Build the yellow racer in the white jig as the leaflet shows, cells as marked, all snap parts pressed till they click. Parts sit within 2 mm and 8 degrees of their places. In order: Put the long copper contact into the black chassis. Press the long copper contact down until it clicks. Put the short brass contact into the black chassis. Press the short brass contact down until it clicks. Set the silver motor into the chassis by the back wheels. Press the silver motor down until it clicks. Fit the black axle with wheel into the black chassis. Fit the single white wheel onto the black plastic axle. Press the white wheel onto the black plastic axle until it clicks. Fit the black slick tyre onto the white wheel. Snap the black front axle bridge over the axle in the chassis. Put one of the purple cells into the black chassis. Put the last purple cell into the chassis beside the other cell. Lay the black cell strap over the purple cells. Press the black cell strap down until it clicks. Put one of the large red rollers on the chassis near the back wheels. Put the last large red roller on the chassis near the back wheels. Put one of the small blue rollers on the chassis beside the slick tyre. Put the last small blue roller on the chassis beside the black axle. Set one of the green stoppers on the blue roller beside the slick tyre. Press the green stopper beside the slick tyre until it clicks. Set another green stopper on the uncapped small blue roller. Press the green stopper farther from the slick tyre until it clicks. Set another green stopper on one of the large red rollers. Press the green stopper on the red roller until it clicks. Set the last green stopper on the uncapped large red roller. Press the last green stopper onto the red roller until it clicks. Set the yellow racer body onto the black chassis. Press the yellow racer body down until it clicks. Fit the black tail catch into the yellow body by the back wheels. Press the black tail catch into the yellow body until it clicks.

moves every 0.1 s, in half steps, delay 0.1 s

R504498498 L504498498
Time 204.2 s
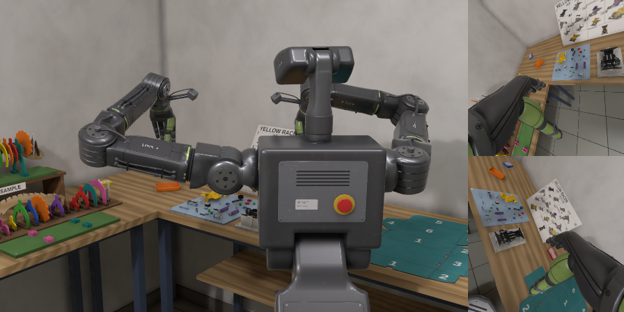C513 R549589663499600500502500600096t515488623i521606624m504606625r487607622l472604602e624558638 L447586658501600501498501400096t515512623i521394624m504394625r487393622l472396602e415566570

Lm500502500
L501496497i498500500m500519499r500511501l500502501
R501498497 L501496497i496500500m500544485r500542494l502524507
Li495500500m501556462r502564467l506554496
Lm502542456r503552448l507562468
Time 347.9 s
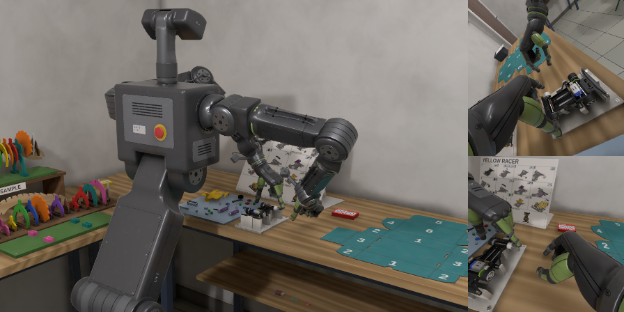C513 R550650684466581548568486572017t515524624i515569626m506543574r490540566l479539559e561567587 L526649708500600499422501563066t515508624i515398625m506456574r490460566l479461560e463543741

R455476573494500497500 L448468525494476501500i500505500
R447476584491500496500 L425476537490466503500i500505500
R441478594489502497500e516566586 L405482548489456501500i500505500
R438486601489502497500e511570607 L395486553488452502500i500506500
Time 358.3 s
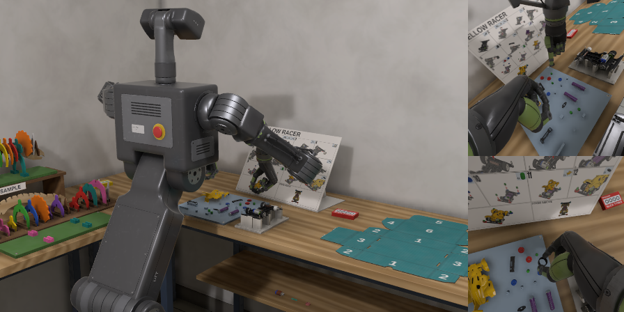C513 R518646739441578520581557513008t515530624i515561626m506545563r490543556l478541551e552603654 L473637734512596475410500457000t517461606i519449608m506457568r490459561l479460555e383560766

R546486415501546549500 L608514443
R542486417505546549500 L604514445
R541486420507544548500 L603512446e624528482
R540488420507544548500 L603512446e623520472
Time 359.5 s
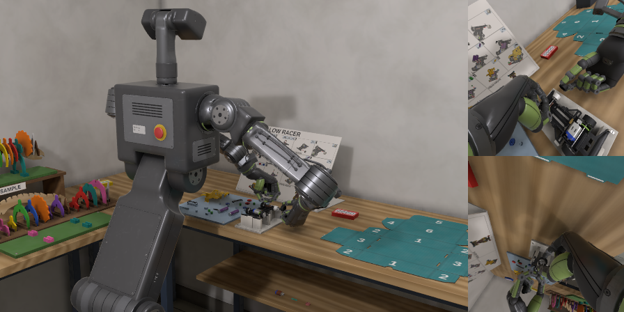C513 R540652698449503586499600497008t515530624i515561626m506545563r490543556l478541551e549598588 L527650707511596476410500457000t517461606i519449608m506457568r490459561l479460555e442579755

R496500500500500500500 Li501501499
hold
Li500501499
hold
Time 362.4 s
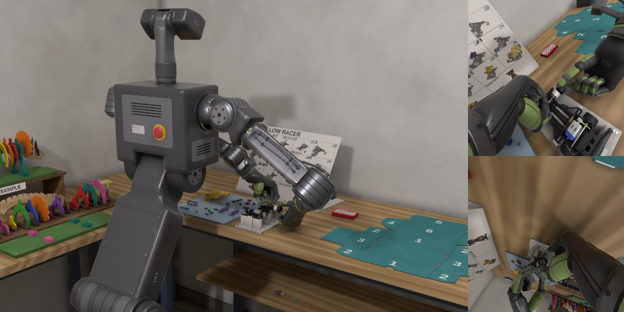C513 R538653699449502586499600497008t515530624i515561626m506545563r490543556l478541551e548600589 L527653707512596477410501457000t517459604i520450607m506456564r490458557l478459552e442582754

R497498508495492496500
hold
R497500504
R496500502
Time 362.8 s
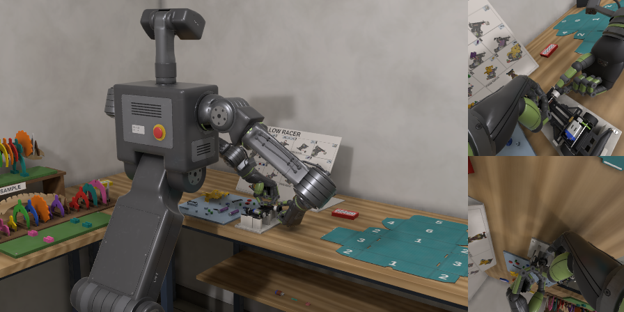C513 R538653700445505583502600495008t514530624i515561626m506545563r490543556l478541551e550600590 L527653707512596477410501457000t517459604i520450607m506455563r490457556l478458551e442582754

Rt502513497
hold
R499498503
R499496503
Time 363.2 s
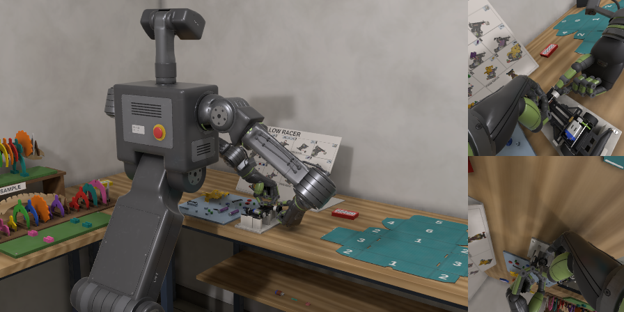C513 R538653700445506583502600495008t514530624i515561626m506545563r490543556l478541551e549600591 L527653707512596477410501457000t517459605i520450607m506455563r490457556l478458551e442582754

R496496502
R496498500
R496500497
R497500499
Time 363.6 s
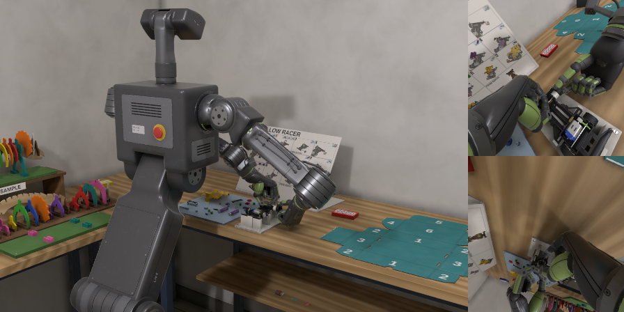C513 R537653701445506584502600495008t514530624i515561626m506545563r490543556l478541551e549600591 L527653707512596477410501457000t517459605i520450607m506455563r490457556l478458551e442582754

R498500501
R499500503
R499500503t503514496
R500498504
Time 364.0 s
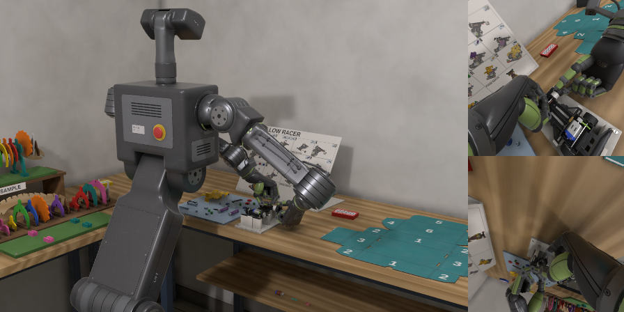C513 R537653700445505583502600495008t514530624i515561626m506545563r490543556l478541551e549600591 L527653707512596477410501457000t517459605i520450607m506455563r490457556l478458551e442582754

R499496503
R498496501
R497496499
R497498499
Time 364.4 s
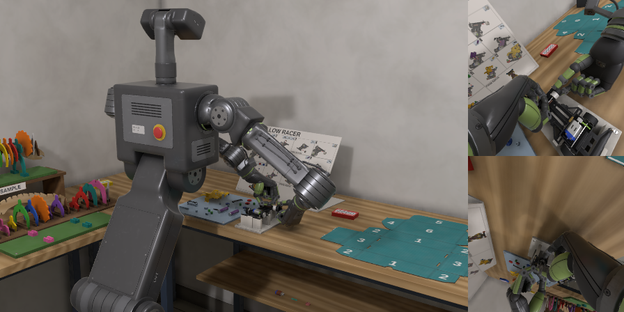C513 R537653701445505583502600495008t516530624i515561626m506545563r490543556l478541551e549600591 L527653707512596477410501457000t517459605i520450607m506455563r490457556l478458551e442582754

R496500500
R495500503
R494500505
R494498505
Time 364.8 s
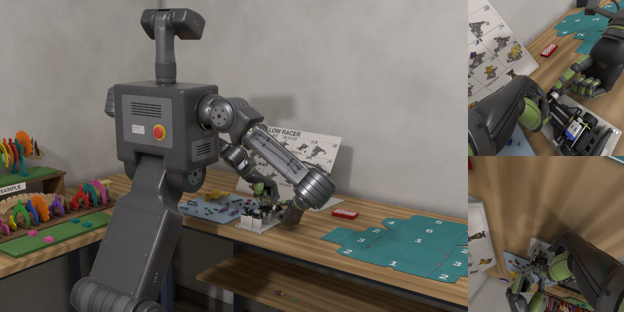C513 R537653701445506584502600495008t516530624i515561626m506545563r490543556l478541551e549600591 L527653707512596477410501457000t517459605i520450607m506455563r490457556l478458551e442582754

R492498506t500513496
R502498499
hold
hold
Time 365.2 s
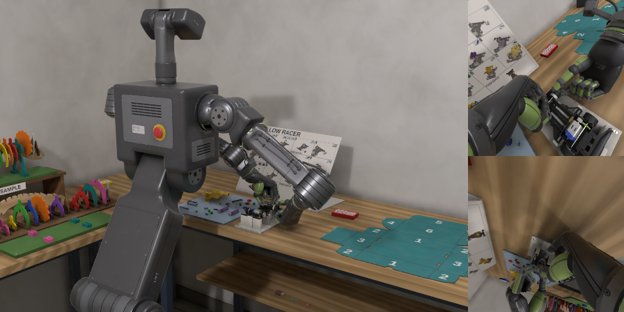C513 R536653701445505583502600495008t515530624i515561626m506545563r490543556l478541551e549601591 L527653707512596477410501457000t517459605i520450607m506455563r490457556l478458551e442582754

R498500501
hold
hold
R502498499
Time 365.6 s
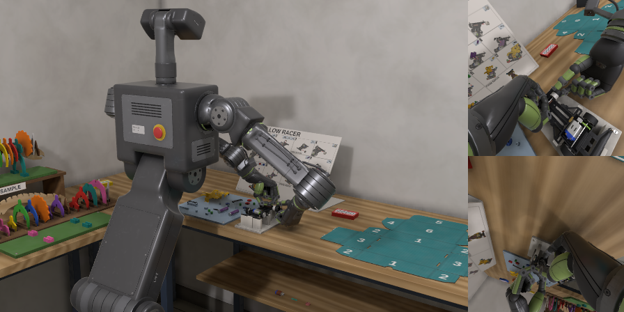C513 R537653701445505583502600495008t515530624i515561626m506545563r490543556l478541551e549600591 L527653707512596477410501457000t517459605i520450607m506455563r490457556l478458551e442582754

R503498496
R504498495
R504498495
R504498495
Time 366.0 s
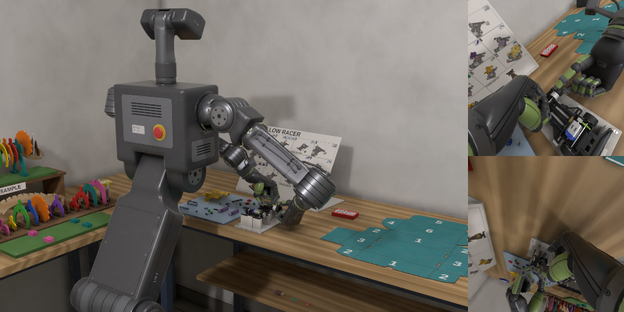C513 R537653700445506584502600495008t515530624i515561626m506545563r490543556l478541551e549600591 L527653707512596477410501457000t517459605i520450607m506455563r490457556l478458551e442582754

R504498498
R502498499
hold
hold
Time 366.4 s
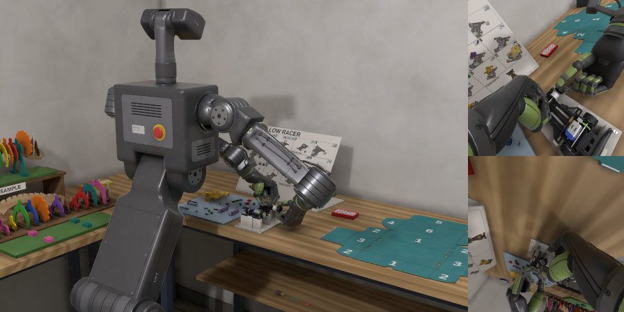C513 R538653700445506583502600495008t515530624i515561626m506545563r490543556l478541551e550599590 L527653707512596477410501457000t517459605i520450607m506455563r490457556l478458551e442582754

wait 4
R499500503
hold
hold
R500498500
hold
hold
hold
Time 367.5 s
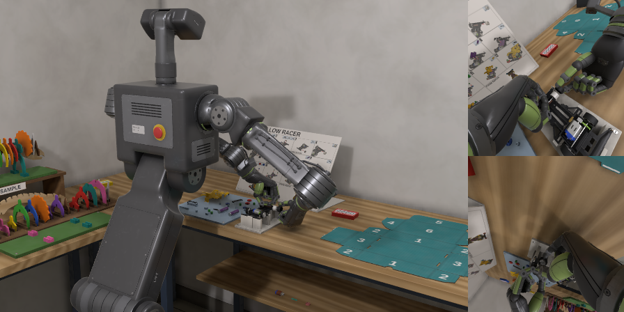C513 R539653700445505583502600495008t515530624i515561626m506545563r490543556l478541551e550600590 L527653707512596477410501457000t517459605i520450607m506455563r490457556l478458551e442582754

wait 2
R496500502
R495500503
R493498504500502500500
R495498503
R496500502
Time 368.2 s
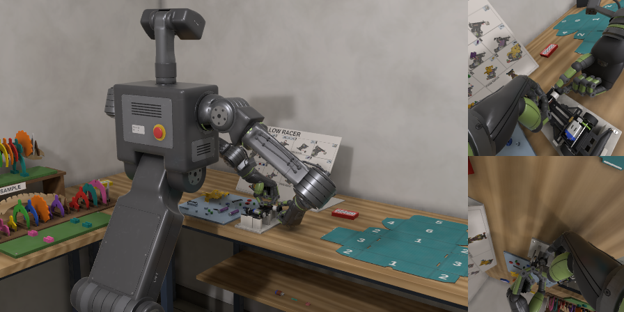C513 R538653700446505584502600495008t515530624i515561626m506545563r490543556l478541551e549600590 L527653707512596477410501457000t517459605i520450607m506455563r490457556l478458551e442582754

R496498502
R496498502
R497498504
hold
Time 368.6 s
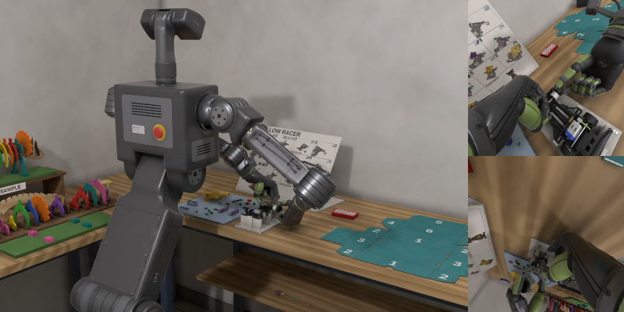C513 R537653700446505584502600495008t515530624i515561626m506545563r490543556l478541551e549600591 L527653707512596477410501457000t517459605i520450607m506455563r490457556l478458551e442582754

R498498501
R497498499
hold
R496498500
R496500500
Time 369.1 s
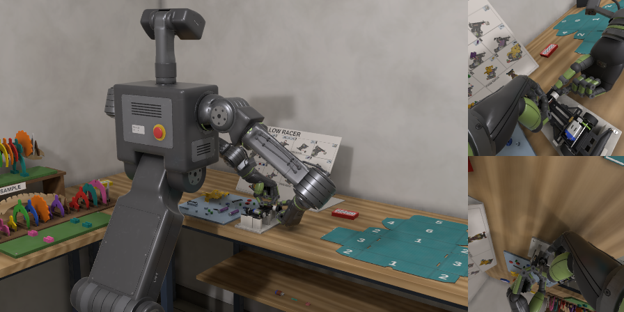C513 R537653701446505584502600495008t515530624i515561626m506545563r490543556l478541551e549600591 L527653707512596477410501457000t517459605i520450607m506455563r490457556l478458551e442582754

R498502501
R499502503
R499500503
R499498503
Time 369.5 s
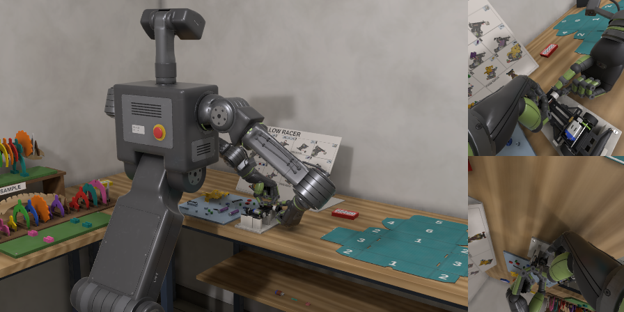C513 R537654701446505584502600495008t515529624i515561626m506545563r490543556l478541551e549600591 L527653707512596477410501457000t517459605i520450607m506455563r490457556l478458551e442582754

R499496503
R498494501
R497496499t502514496
hold
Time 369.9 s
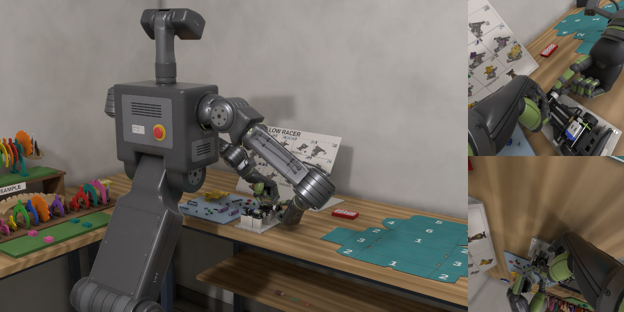C513 R537653701446505584502600495008t515529624i515561626m506545563r490543556l478541551e549600591 L527653707512596477410501457000t517459605i520450607m506455563r490457556l478458551e442582754

R496500502
R495500503
R494500505
R494498505
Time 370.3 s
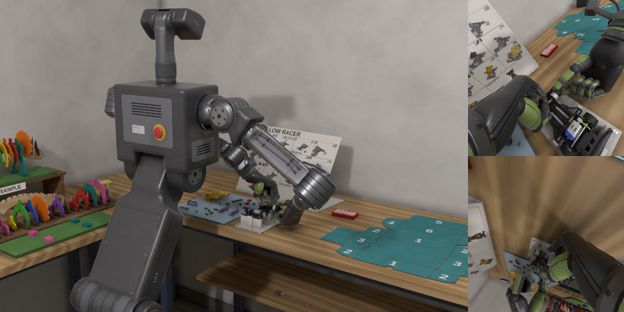C513 R536653701446506584502600495008t515529624i515561626m506545563r490543556l478541551e549600591 L527653707512596477410501457000t517459605i520450607m506455563r490457556l478458551e442582754

R494498505
R494498505
hold
hold
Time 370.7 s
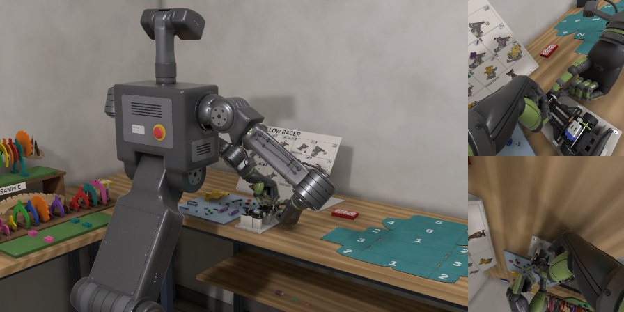C513 R535653702446505584502600495008t515529624i515561626m506545563r490543556l478541551e549601592 L527653707512596477410501457000t517459605i520450607m506455563r490457556l478458551e442582754

hold
hold
R496498502t503524492i504476490m500500501r500499501l500500501
R491498505t505536484i508465481
R490498507t506540480i507461476r500500501
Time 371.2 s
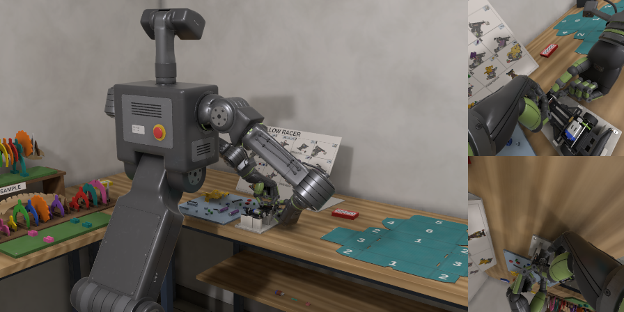C513 R535653702446506584502600495008t515530624i517561626m506545563r490543556l478541551e549601592 L527653707512596477410501457000t517459605i520450607m506455563r490457556l478458551e442582754

R489498510i502461476r500501500
R485498510t510540480i507461477m500500499l501500499
R481498512 L496514500
R481498512
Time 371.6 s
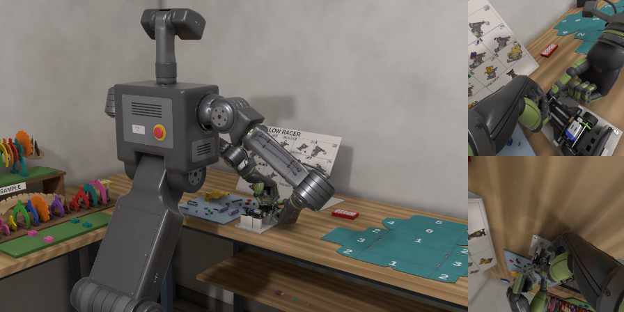C513 R534653703446506584502600495007t515531624i516560626m506545564r490543557l478541552e549602592 L527653708512597477410501457000t516459604i520450607m506455563r490457556l478458551e442582754

R480498513501498502500 L495512498
R478498514
R475498517t503540480r499500499
hold
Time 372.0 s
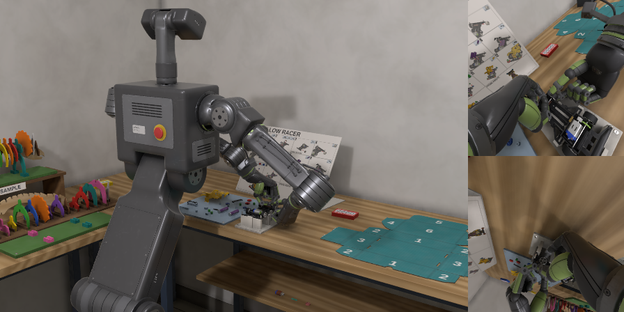C513 R534653704446506584502600495007t518531624i516560625m506545563r490543557l479541551e549603593 L527653708512597477410501457000t516459605i520450607m506455563r490457556l478458551e442582754

R480498513
R484498508
R488498507
R489498506
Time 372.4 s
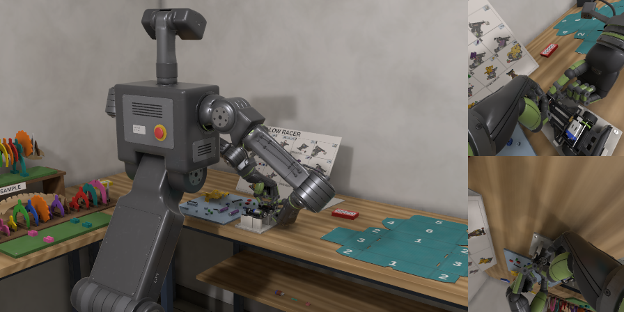C513 R534653704446505584502600495007t517530624i516560625m506545563r489543556l478541551e549603593 L527653707512597477410501457000t516459605i520450607m506455563r490457556l478458551e441582755

R492498502
R496498500
R499498498
R499498498
